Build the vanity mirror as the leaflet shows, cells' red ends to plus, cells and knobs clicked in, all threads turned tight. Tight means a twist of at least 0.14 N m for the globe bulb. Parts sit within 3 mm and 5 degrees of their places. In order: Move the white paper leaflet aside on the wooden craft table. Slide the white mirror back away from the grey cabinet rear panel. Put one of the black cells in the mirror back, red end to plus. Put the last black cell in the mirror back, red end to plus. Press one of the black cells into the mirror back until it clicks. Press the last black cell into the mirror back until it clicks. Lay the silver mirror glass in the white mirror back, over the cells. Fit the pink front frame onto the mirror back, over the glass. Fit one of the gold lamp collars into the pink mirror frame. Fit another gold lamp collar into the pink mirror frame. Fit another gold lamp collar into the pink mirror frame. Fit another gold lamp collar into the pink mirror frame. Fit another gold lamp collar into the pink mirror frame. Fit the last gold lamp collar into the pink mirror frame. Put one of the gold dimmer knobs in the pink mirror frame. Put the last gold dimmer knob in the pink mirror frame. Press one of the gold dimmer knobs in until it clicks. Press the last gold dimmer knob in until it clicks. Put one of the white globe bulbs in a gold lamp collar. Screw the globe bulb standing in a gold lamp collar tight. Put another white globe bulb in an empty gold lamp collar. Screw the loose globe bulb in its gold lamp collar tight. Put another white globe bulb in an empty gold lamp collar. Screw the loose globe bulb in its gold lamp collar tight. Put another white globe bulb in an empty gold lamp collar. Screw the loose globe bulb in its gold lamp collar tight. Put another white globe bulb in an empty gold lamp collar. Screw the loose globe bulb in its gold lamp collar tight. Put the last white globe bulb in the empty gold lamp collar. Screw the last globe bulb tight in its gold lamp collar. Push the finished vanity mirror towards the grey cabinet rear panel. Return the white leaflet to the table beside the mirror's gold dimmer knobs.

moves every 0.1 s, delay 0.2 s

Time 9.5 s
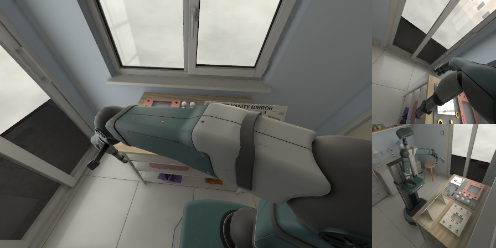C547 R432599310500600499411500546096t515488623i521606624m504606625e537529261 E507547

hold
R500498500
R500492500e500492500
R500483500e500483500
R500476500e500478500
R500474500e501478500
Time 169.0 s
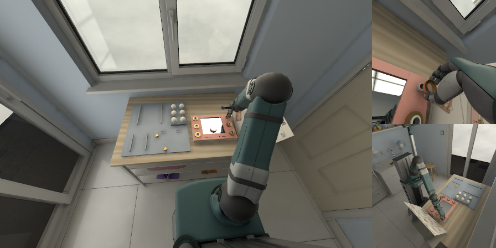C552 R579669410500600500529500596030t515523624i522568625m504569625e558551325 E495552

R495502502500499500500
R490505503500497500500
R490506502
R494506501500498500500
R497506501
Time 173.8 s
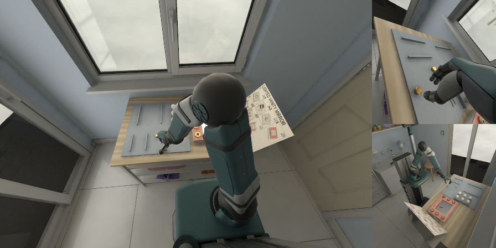C552 R467667348500600500436500576029t515525624i521569625m504569625e515536297 E495552

hold
R498512498500499499500
R496525497500498499500
R496529497
R498526498500499500500t500504500i500495500m500495500
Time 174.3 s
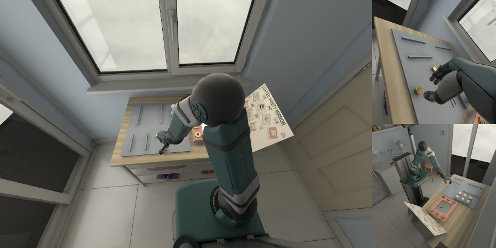C552 R466670347500600500435500576029t515525624i521569625m504569625e511539301 E495552

R500520499
R500515500t500504500i500495500m500495500
R500508500t500504500i500495500m500495500
Ri500495500m500495500
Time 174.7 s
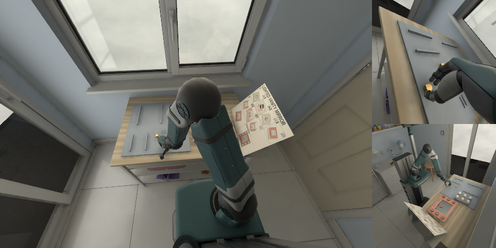C552 R466681347501600500434501575022t515528624i521565625m504565625e505545307 E495552

Rt500501500i500497500m500495500
Rm500499500
Rt500506499i500496499m500499499
Rt501512497i500494498m500498499
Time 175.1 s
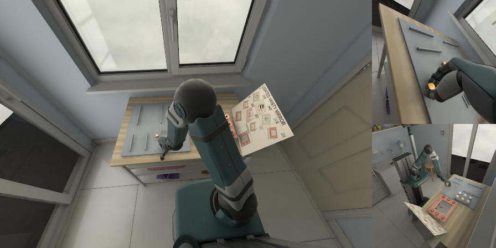C552 R466682347501600500434500575017t515528625i521561626m504560626e505545307 E495552

Rt501514496i499492497m500497498
Ri499492497m500496498
R501497500t501513496i499491497m500494498
R502484501
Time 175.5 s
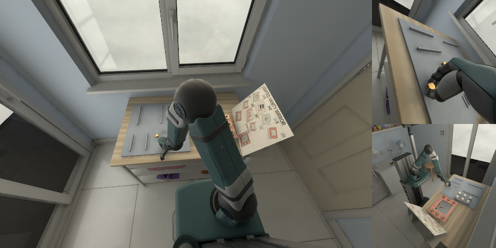C552 R466682347501600500434500575015t515531624i521560625m504561625e505545307 E495552

R505470503500502500500
R519468511500506500500
R534474521500510500500
R547485527500514500500
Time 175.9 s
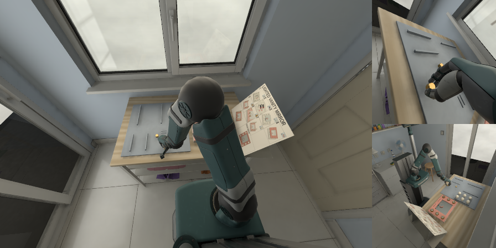C552 R467674348500600500435500576014t515531624i521560625m504560625e512539302 E495552

R555493528500516500500
R559497526500517499500
R562497524500517499500
R565497520500517499500
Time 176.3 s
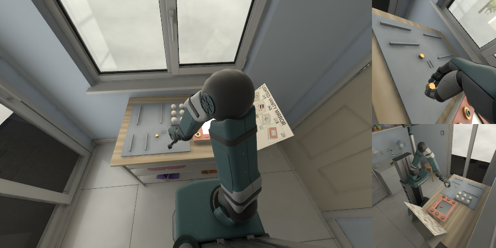C552 R487668358500600500452500588014t515531624i521560625m504560625e523536301 E495552

R566497515500518499500
R567497511500518499500
R567497507500518499500
R565499503500517499500
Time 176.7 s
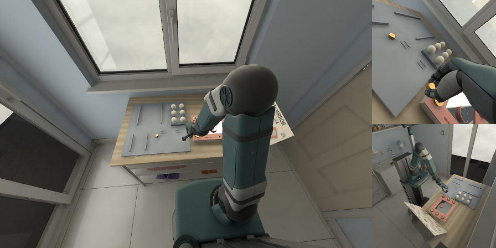C552 R512666365500600499476501597014t515531624i521560625m504560625e533534302 E495552

R561502501500516499500
R550509502500513499500
R537513503500509499500
R522510503501505499500
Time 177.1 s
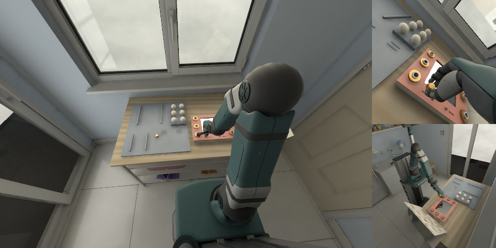C552 R536666367500600499500501600014t515531624i521560625m504560625e541534303 E495552

hold
hold
hold
hold
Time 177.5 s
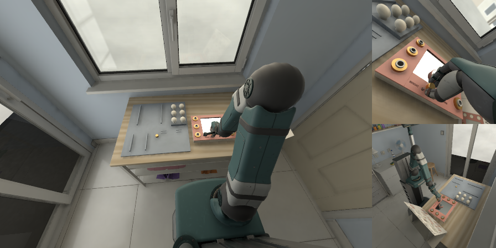C552 R544670368500600500506500600014t515531624i521560625m504560625e543536305 E495552

hold
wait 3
R496504499499494497500
R492507499498489494500t500513497
R492508500498491495500
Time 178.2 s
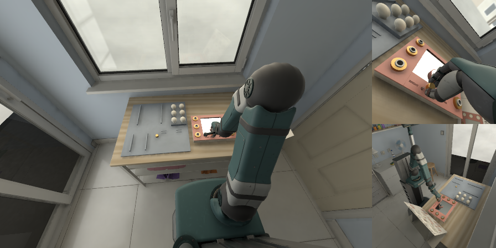C552 R544670368501600500506500600014t515531624i521560625m504560625e543536306 E495552

R496507500499496498500
R499507500
R500507500t500510497i500494498m501496498
R500505500t500503499i500498499m500499499
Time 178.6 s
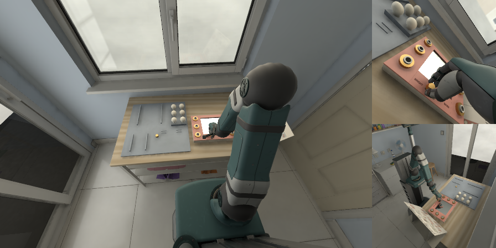C552 R542674367507600498495502600014t515531625i521560625m504560625e542538309 E495552

Rt500499500i500501500m500501500
Rt500497500i500503500m500503500
Rt500495500i500505500m500505500
Rt500493500i500508500m500509500
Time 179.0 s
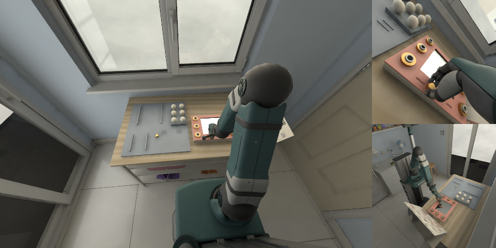C552 R542675367507600498495502600017t515529625i521561625m504561625e542538311 E495552

Rt500497500i500506500m500506500
Ri500503500
hold
hold
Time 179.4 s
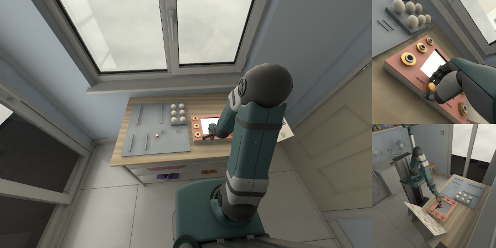C552 R542675367507600498495502600030t515524625i521569625m504569625e542538311 E495552

R493485500500498500500
R484472501500496500500
R465475502500491501500
R447488504500487501500
R437497506500485502500
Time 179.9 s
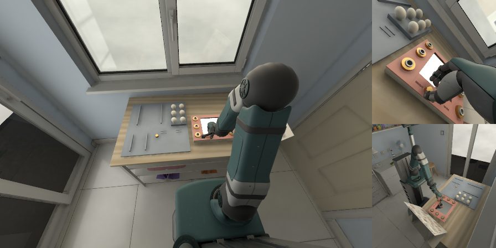C552 R537668368507600498491502600030t515524625i521569625m504569625e539534303 E495552

R434499505500485502500
R432500503500485502500
R431500504500486502500
R431500504500487503500
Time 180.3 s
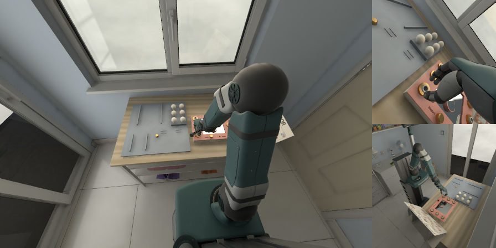C552 R512666370505600500469502595030t515524625i521569625m504569625e530535304 E495552

R431501504500488503500
R432501504500488502500
R432501503500489502500
R432501503500490502500
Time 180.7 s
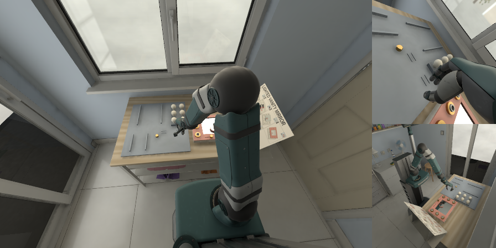C552 R484666372503600500452501588030t515524625i521569625m504569625e520539306 E495552

R435501503500491502500
R445503502500493502500
R459504501500495502500
R477503500
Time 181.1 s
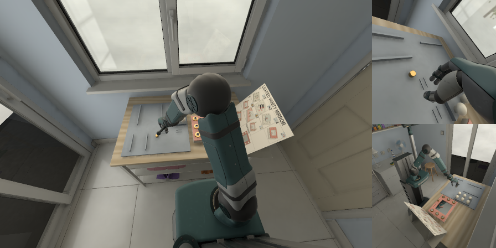C552 R458666373501600500440501580030t515524625i521569625m504569625e509545309 E495552

hold
R498500499
R499500500500500500500
hold
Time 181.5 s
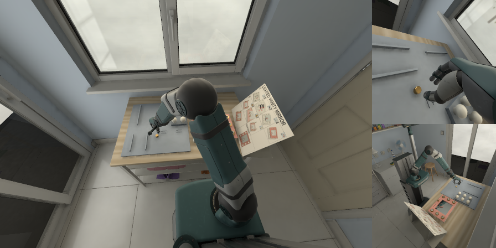C552 R450667374500600500438500578030t515524625i521569625m504569625e506547310 E495552

R500500500
R500502499
R497512497500499500500
R495523496501498500500
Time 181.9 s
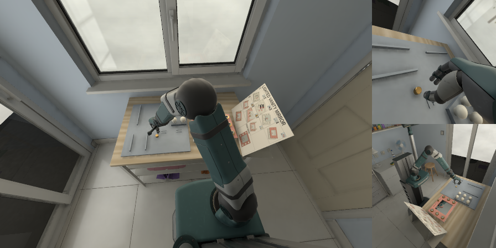C552 R449668374500600500437500578030t515524625i521569625m504569625e506547310 E495552

R496528497
R498526498t500506500i500496500m500495500
R499520499500500500500
R500515499t500506500i500495500m500495500
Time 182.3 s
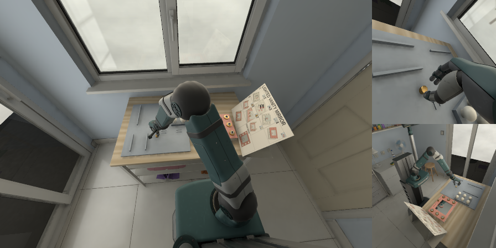C552 R448677372500600500436500577029t515525625i521569625m504569625e501552314 E495552

R500508499t500505500i500495500m500495500
R500502500t500505500i500495500m500495500
Rt500501500i500499500m500499500
Rt501506498i500498499m500499499
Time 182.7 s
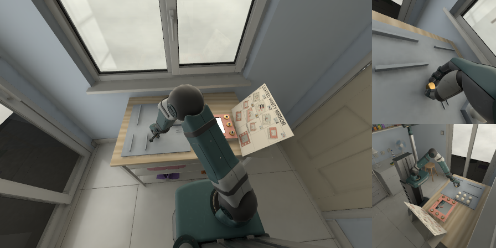C552 R448682372500600500436500577017t515531625i521563626m504563626e500555316 E495552

Rt501511496i499495498m500498498
Rt501514495i499492497m500496498
Rt501512496
Ri500491497m501495498
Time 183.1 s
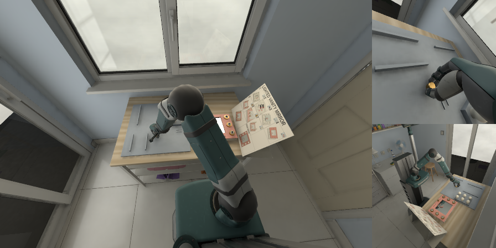C552 R448682372500600500436500577014t515533624i521563625m504563625e500555316 E495552

R501497500t500509497i500493498
R503482500t500507498i500494499m501496499
R510467500500502500500t500508498
R531467499500505500500
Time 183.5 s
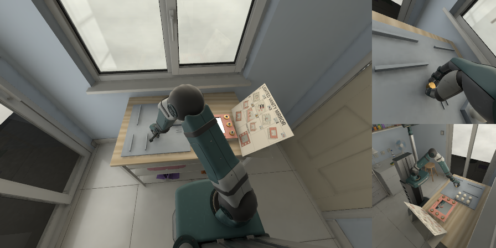C552 R449679372500600500436500577015t515532624i522562625m504562625e501553314 E495552

R552477498500509500500
R565488498500511500500t501510497
R570494498500513500500t501511497i499494498m500496498
R572497498500514499500t501513496i499493497m500495498
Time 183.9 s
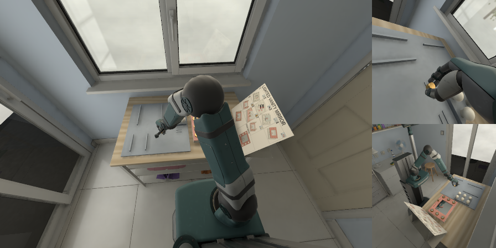C552 R467669371499600501445499584015t515532624i522562625m504562625e513543309 E495552

R573498499499515499500
R574497499499516499500
R575497499500517499500
R576497499500518499500
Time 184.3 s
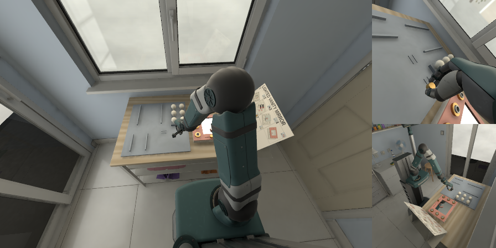C552 R500667370500600500467500594014t515533624i521562625m504562625e525537306 E495552

R575497499500519499500
R575497498500519499500
R575497498500519499500
R575499498500519499500
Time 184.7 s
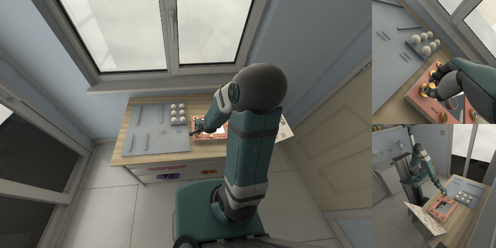C552 R529666369500600500494500600014t515533624i521562625m504562625e537534303 E495552

R571503498500519499500
R558510498500515499500
R543514498500511499500
R525511499
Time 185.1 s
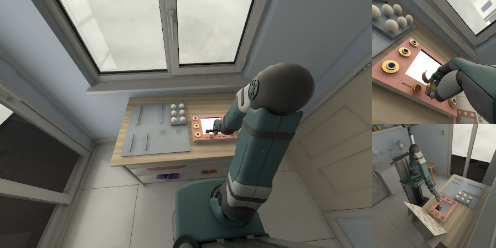C552 R552667369500600500516500599014t515533624i521562625m504562625e546535303 E495552

R511504500500502499500
hold
hold
hold
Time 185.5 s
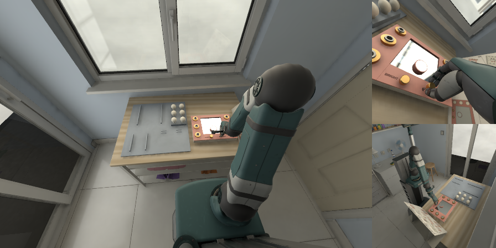C552 R558670369500600500521500598014t515533624i521562625m504562625e549536306 E495552

hold
R497504499501497498500
R494508499502495497500
R494508499
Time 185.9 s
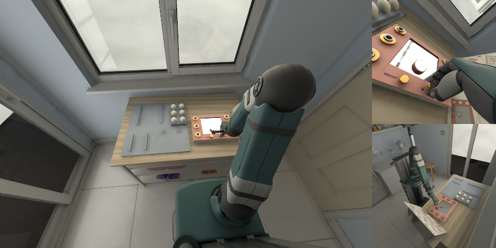C552 R558671369502600501518499598014t515533624i521562625m504562625e549537307 E495552

R497507500
R499507500500499500500
R500507500t501509498i500495499m500496499
R500505500500500500500t500503500i500498500m500499500
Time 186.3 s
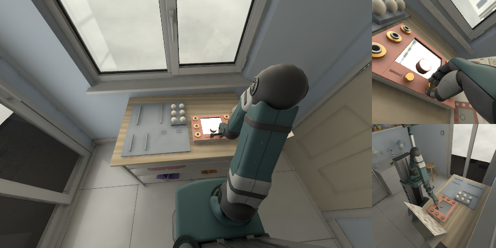C552 R557674368503600502516498599014t515532624i521562625m504562625e549538310 E495552

Rt500499500i500501500m500501500
Rt500497500i500503500m500504500
Rt500495500i500505500m500505500
Rt500494500i500507500m500506500
